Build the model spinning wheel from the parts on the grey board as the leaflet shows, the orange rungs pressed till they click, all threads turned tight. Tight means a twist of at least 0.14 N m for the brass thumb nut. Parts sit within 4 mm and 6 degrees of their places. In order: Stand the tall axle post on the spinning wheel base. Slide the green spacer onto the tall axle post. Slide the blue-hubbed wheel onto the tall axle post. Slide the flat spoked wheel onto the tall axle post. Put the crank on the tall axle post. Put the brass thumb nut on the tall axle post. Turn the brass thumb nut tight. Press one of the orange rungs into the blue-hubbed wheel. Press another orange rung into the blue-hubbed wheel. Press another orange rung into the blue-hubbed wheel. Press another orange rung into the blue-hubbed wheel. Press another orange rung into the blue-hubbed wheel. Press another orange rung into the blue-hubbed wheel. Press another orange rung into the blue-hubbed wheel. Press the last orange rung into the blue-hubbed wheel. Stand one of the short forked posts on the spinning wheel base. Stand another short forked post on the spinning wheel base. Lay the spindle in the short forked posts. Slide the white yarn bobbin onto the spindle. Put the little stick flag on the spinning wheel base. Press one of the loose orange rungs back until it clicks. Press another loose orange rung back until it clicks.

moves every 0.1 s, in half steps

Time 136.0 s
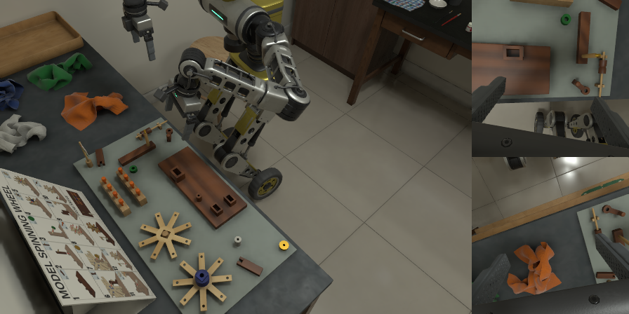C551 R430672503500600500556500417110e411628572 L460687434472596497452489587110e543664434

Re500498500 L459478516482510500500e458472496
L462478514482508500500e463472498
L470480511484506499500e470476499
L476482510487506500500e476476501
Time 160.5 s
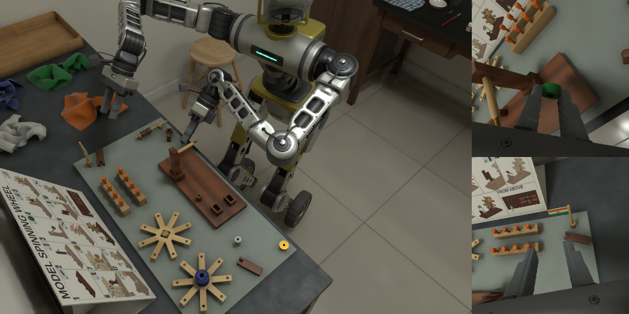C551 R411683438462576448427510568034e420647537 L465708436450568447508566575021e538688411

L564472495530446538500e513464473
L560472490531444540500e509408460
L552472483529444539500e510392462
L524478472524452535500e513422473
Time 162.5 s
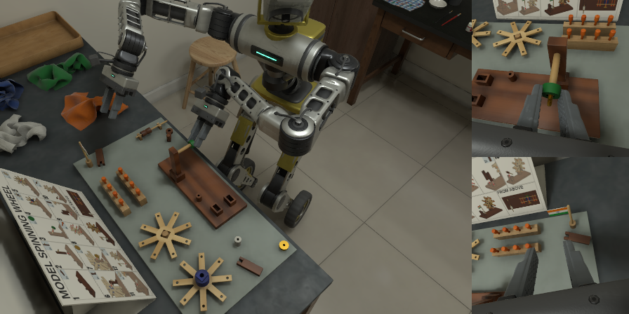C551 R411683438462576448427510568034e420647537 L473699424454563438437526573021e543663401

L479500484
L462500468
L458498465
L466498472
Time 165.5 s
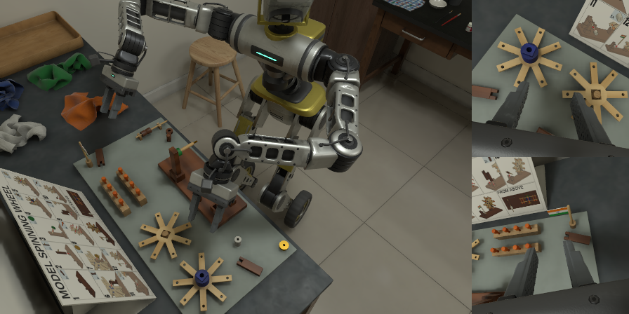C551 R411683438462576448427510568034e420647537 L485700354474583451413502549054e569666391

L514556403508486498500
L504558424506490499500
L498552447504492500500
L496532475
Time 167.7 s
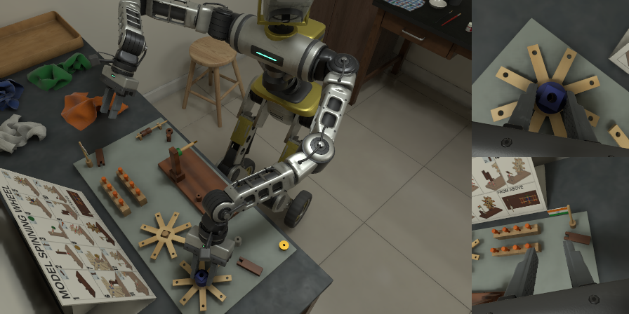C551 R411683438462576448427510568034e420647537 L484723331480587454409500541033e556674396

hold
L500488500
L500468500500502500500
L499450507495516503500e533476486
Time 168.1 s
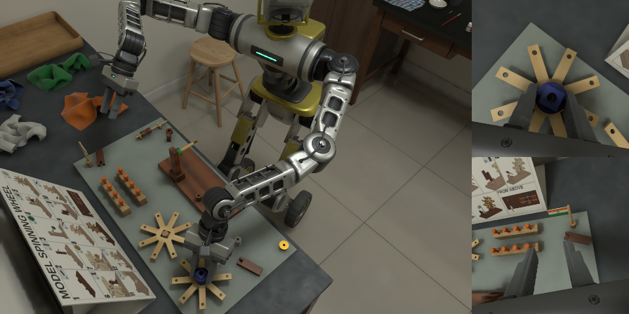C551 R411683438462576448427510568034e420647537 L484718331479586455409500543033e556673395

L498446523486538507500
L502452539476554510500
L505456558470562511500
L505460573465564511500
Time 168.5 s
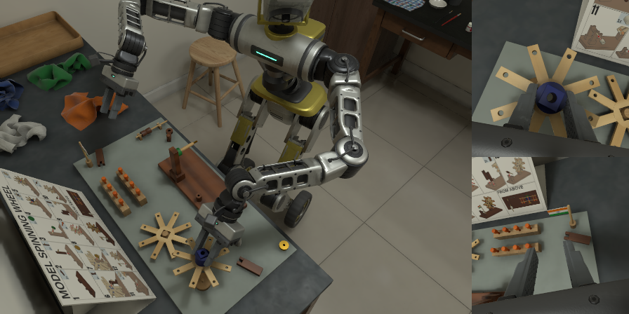C551 R411683438462576448427510568034e420647537 L485708341454575452433506574033e575672391

L507462586459564512500
L508464592453562513500
L511466597448558513500
L512470599446554513500
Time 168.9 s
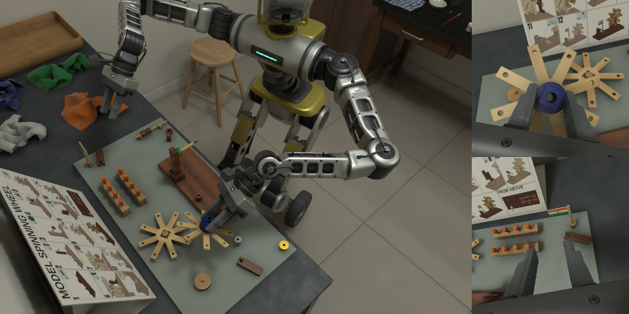C551 R411683438462576448427510568034e420647537 L487700361428553455468533589033e596674392

L511472602442550513500
L510472605440544514500
L511472606439540517500
L512476608439536517500e541530524
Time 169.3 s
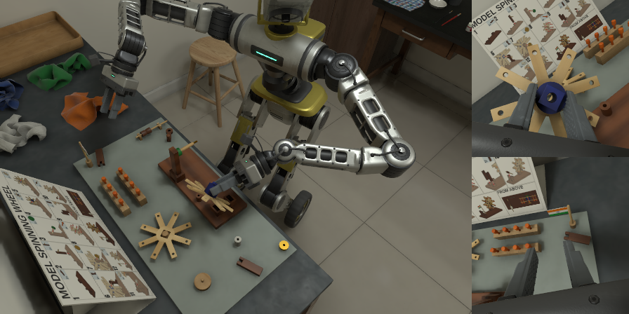C551 R411683438462576448427510568034e420647537 L489695383410525463490568573033e609679397

L511480611437530518500e528538524
L507482613437524521500
L505486614437520522500
L504490614443516520500
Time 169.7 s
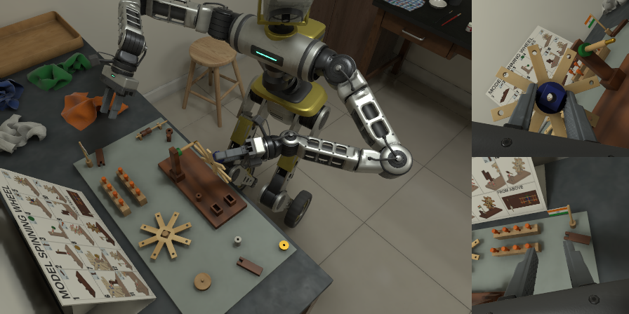C551 R411683438462576448427510568034e420647537 L491692408403498474488592537033e614690402

L498500617454510516500
L489510613469506513500
L474524600
L462532575e436560519
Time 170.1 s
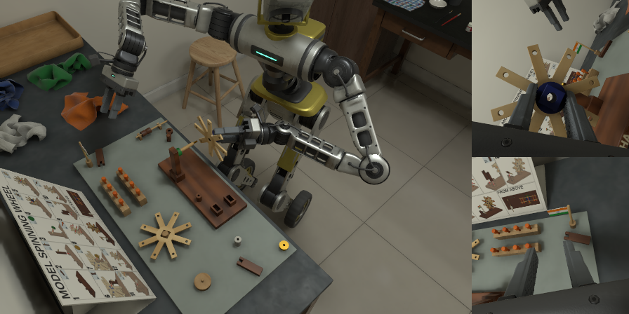C551 R411683438462576448427510568034e420647537 L488694429403486479482596520033e606706408

L454526532
L457516499
L475508490499502498500
hold
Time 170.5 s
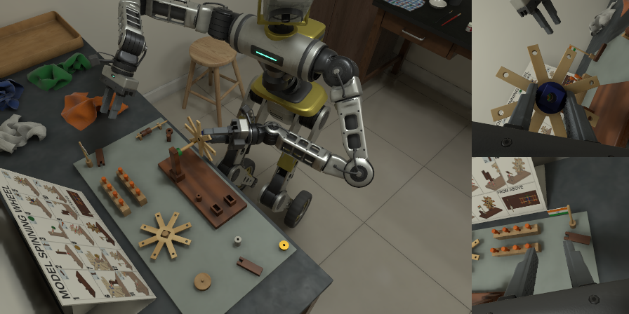C551 R411683438462576448427510568034e420647537 L480698432403487480482596520033e597711409

hold
hold
L492500493499500503500
L483498484
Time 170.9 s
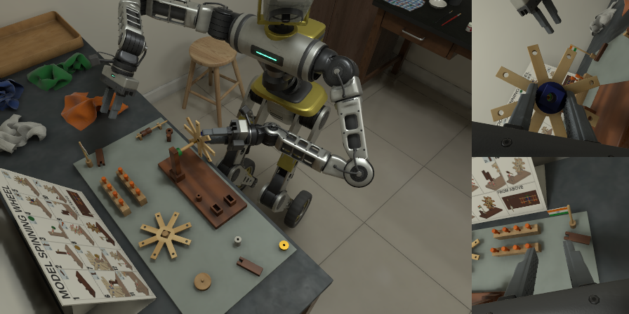C551 R411683438462576448427510568034e420647537 L480698431403486480482596520033e597710409

L479500481
L483500484
L484500486
L484498486
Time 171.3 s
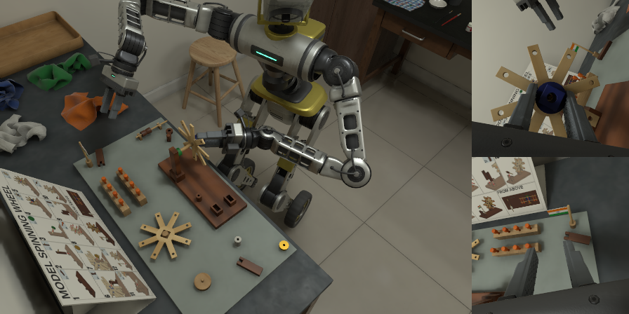C551 R411683438462576448427510568034e420647537 L476698428403486480482596520033e594710408

L488500490
L496500497
hold
hold
L484500486
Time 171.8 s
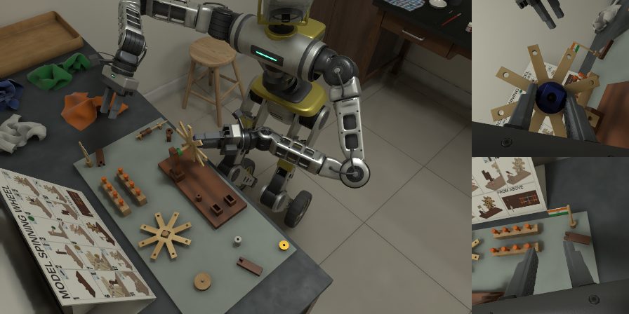C551 R411683438462576448427510568034e420647537 L474698426403486480482596520033e593710408

L469500473
L466500472
L474500479
L484500486
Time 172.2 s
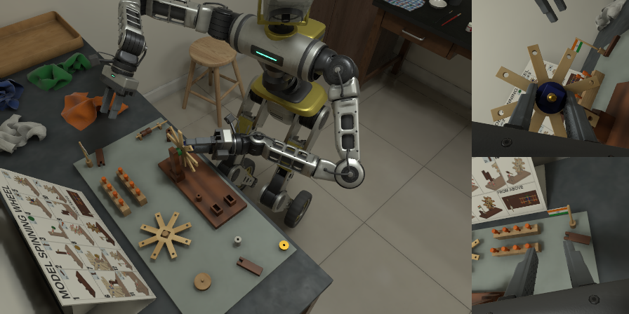C551 R411683438462576448427510568034e420647537 L468698421403486480482596520033e589710407

L491500491
hold
hold
L500498500
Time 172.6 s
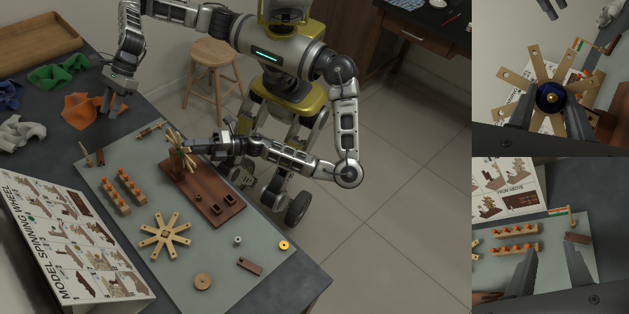C551 R411683438462576448427510568034e420647537 L467698420403486480482596520033e588710407

Le497494495
L500500500
hold
L500500500500500500510
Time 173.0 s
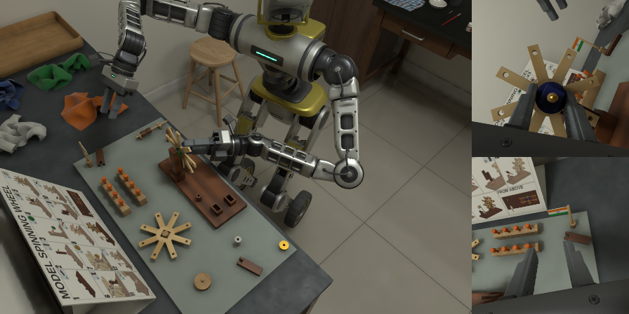C551 R411683438462576448427510568034e420647537 L467698420403486480482596520033e588709406

hold
L504500500
L528504506
L552508505499498498500
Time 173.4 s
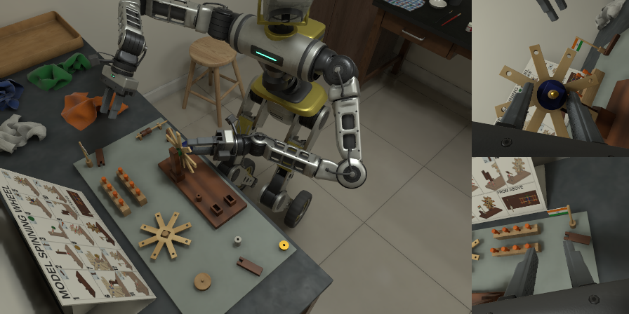C551 R411683438462576448427510568034e420647537 L471699421403486480482596520043e590709407

L566508480488490486500
L566504449477480471500
L554498415470476459500
L537496392470476453500e530398453
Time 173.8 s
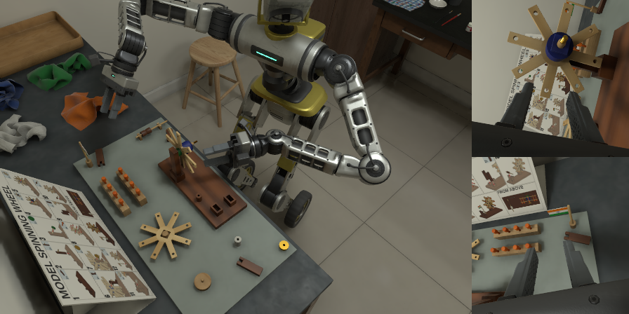C551 R411683438462576448427510568034e420647537 L483699408406504467503600502043e602698402

L521496382468478449500e508396458
L509500379468480445500
L493504383470482439500
L478508390470484435500
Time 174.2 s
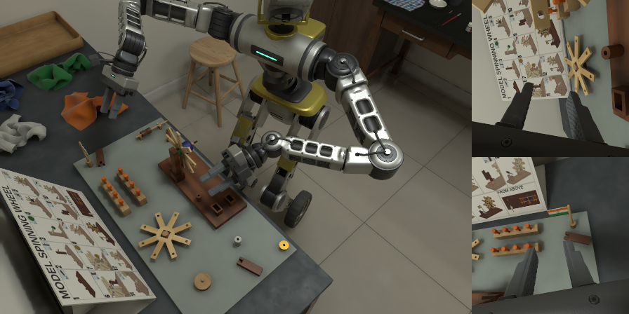C551 R411683438462576448427510568034e420647537 L485699385417528452539591484043e600677393

L459516404471490429500
L445524418474492426500
L432532436478496426500
L422538452481500427500
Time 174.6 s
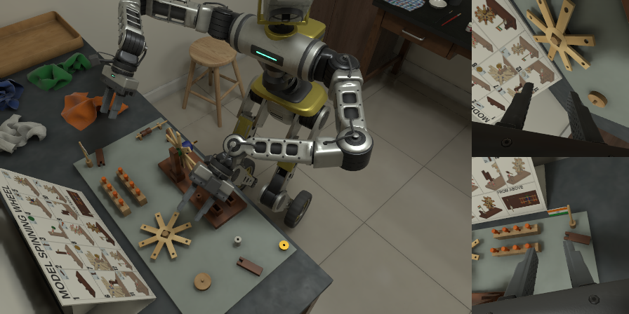C551 R411683438462576448427510568034e420647537 L474704367443555440580554473043e576663390

L423542467487502433500
L427546479491504442500
L436550480495504451500
L449556474499504458500
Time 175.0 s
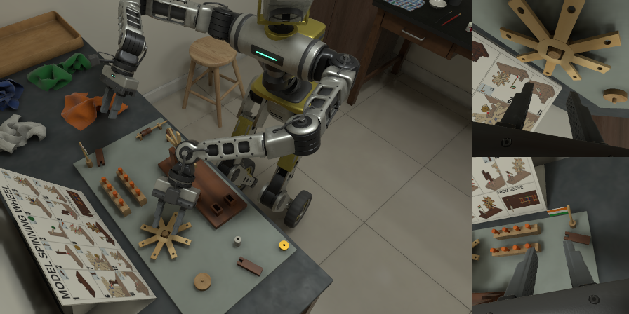C551 R411683438462576448427510568034e420647537 L457714359472572436595508469043e546660399

L469548478500504473500
L487526491501502488500
L497510499
hold
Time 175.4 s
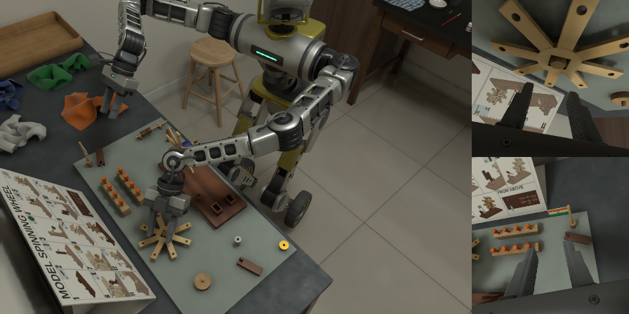C551 R411683438462576448427510568034e420647537 L455718357478574437595500467043e536664406

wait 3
L500502500
hold
L500502500
hold
hold
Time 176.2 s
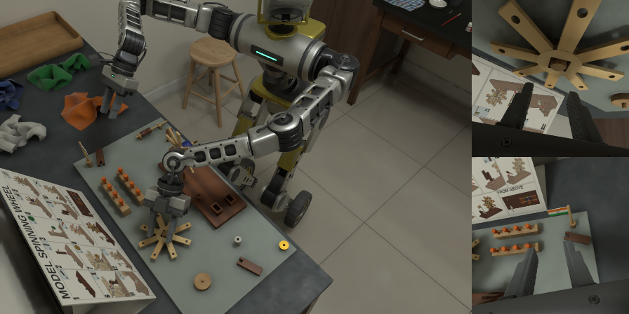C551 R411683438462576448427510568034e420647537 L455719357478574437595500467043e536665406

L496518487500502500483
L490534471
L489534470
L492524479
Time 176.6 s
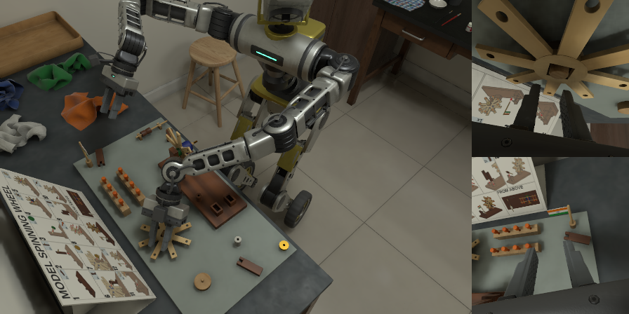C551 R411683438462577448427510568034e420647537 L453724352478574437594500467026e533669409

L496514487
L496510493
hold
L500502500499500498500
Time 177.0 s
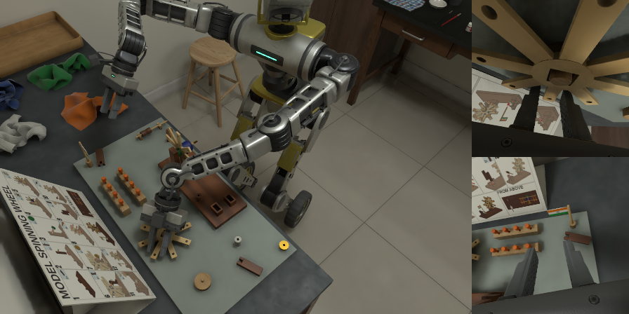C551 R411683438462576448427510568034e420647537 L452726351477574437594500467026e530672412

L500500500
hold
L500500500500500500473
hold
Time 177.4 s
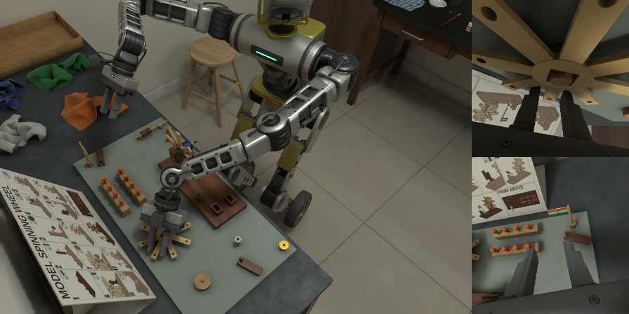C551 R411683438462576448427510568034e420647537 L452727351478574437594499467015e530672412

hold
hold
L502496499501498502500
L502476499502496504500
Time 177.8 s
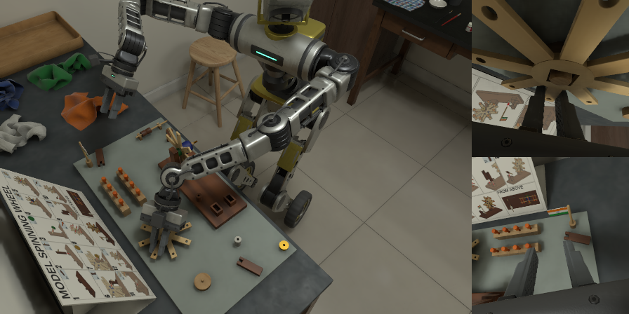C551 R411683438462576448427510568034e420647537 L453726351478574437595500468015e530671412

L504452500503492510500
L519434506507480523500
L537424511513468536500e572444439
L554418518518460545500e590442439
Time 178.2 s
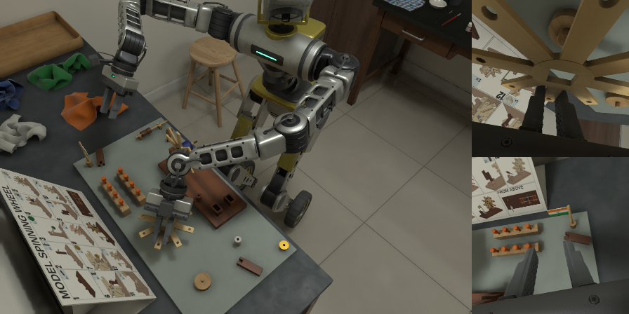C551 R411683438462576448427510568034e420646537 L458711352474574437597521485015e540663403

L565420528521456547500e594452446
L569428539525454550500
L569434548526452552500
L565446559527452554500
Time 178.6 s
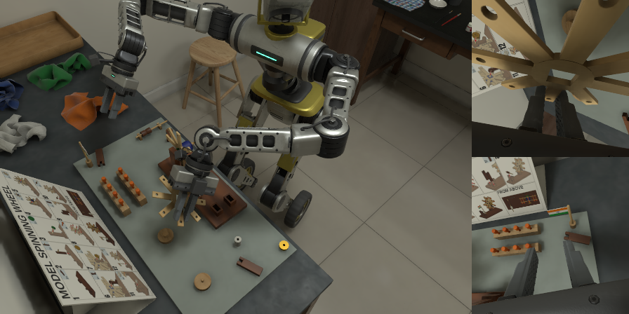C551 R411683438462576448427510568034e420647537 L472696361467573440580555522015e560655393

L561460568529450553500
L556474577533450553500
L550484587533450553500e547512492
L540498594534452550500e533518495
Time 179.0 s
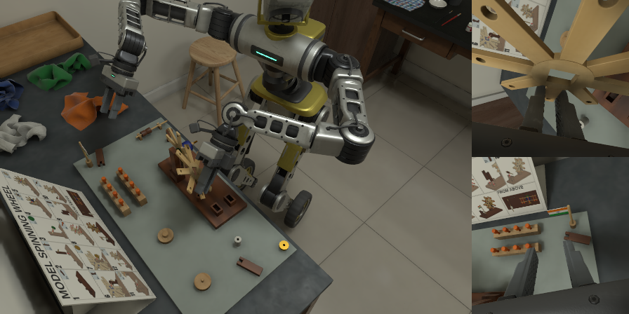C551 R411683438462576448427510568034e420647537 L484691379459571443540570559015e574657390

L532510600536452549500e514528497
L522522603536454549500e499536498
L515530606535456547500
L506538606536458545500
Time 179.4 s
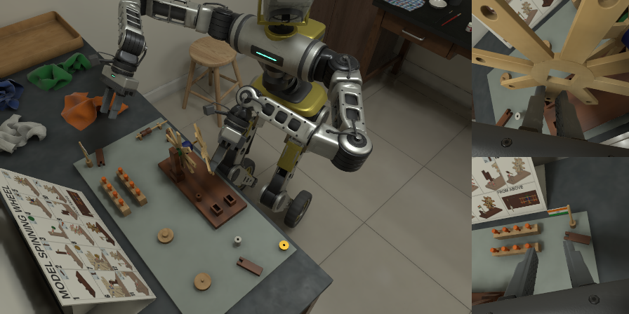C551 R411683438462576448427510568034e420647537 L488695401452570446493558581015e575664390

L499546606537458542500
L491550603536458540500
L485554599536460540500
L477554588538464539500
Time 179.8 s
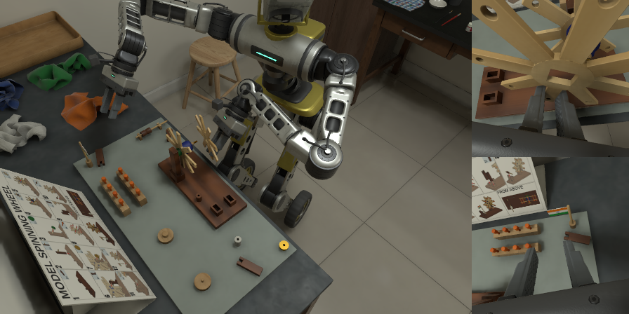C551 R411683438462576448427510568034e420647537 L486706422447568449454527585015e562679395

L468550570536466536500
L461536533528472529500
L457520499519480520500
L458508479510490511500e496504504
